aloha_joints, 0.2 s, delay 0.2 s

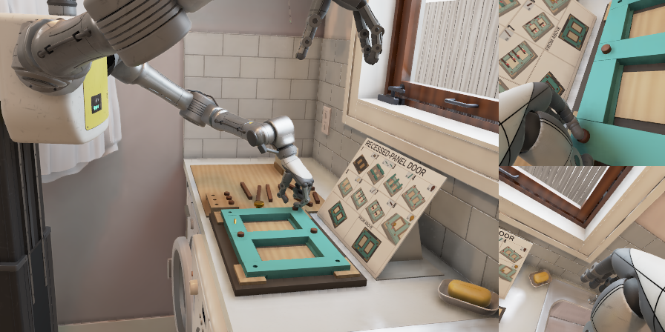R joints 79 74 -38 93 -104 95 -141, 624 -318 528, 0 0 -100, 99 -11 0, 104, tips 9 -10 133, 25 112 135, 7 113 135, -11 113 131. L joints 43 42 -56 98 49 -63 22, 648 162 56, -14 11 -98, -79 59 18, 10, tips 16 -30 123, 19 -67 121, 7 -47 80, -11 -43 71. Torso joints 915. Base. Camera 423 -1147 560, 7 96 -28, 100 -6 5
[0.753, 0.738, -0.981, 1.718, 0.859, -1.105, 0.387, 0.10, 0.016, -0.030, 0.123, 0.019, -0.067, 0.121, 0.007, -0.047, 0.080, -0.011, -0.043, 0.071, 1.380, 1.296, -0.660, 1.631, -1.821, 1.665, -2.456, 1.00, 0.009, -0.010, 0.133, 0.025, 0.112, 0.135, 0.007, 0.113, 0.135, -0.011, 0.113, 0.131, 0.915, 0.000, 0.000, 0.000]

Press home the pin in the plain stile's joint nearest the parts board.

[0.780, 0.760, -0.969, 1.767, 0.893, -1.173, 0.408, 0.17, 0.016, -0.030, 0.123, 0.015, -0.081, 0.128, 0.007, -0.047, 0.081, -0.011, -0.044, 0.071, 1.381, 1.298, -0.658, 1.633, -1.819, 1.667, -2.455, 1.00, 0.009, -0.010, 0.133, 0.025, 0.112, 0.135, 0.007, 0.113, 0.135, -0.011, 0.113, 0.131, 0.915, 0.000, 0.000, 0.000]
